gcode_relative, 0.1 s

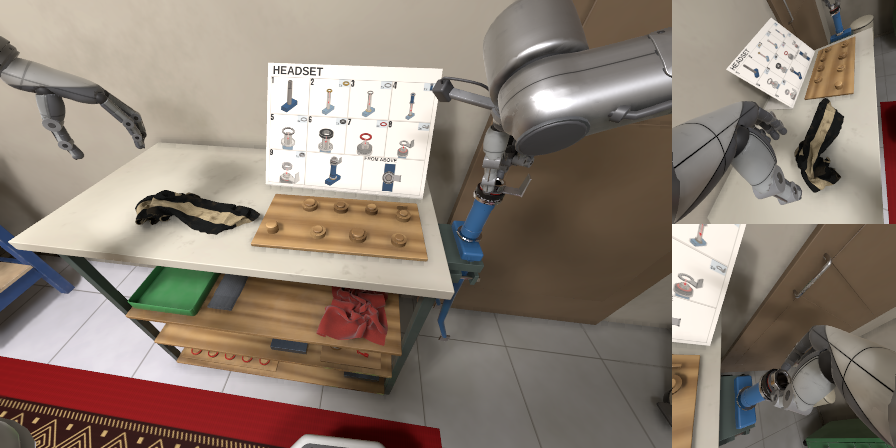R 544 -235 149, -2 -10 -99, 76 -65 5, 19, tips 15 26 134, 15 76 136, 7 47 69, -11 45 62. L 554 482 177, 0 0 -100, -64 77 0, 81, tips 11 -2 134, 25 -100 136, 7 -100 135, -11 -100 131. Base. Head 5 42. Camera 137 9 391, 74 6 -67, 9 -100 0

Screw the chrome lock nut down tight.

T1 G91 G1 X0.0 Y0.0 Z0.0 A0.1 B0.1 C12.6 S22.6
T1 M100 (thumb) -0.6 -2.6 0.1
T1 M100 (index) 0.0 2.2 0.0
T1 M100 (middle) 0.0 -0.5 1.2
T1 M100 (ring) 0.0 -1.0 1.2
T2 G91 G1 X0.0 Y0.0 Z0.0 A0.0 B0.0 C0.0 S81.2
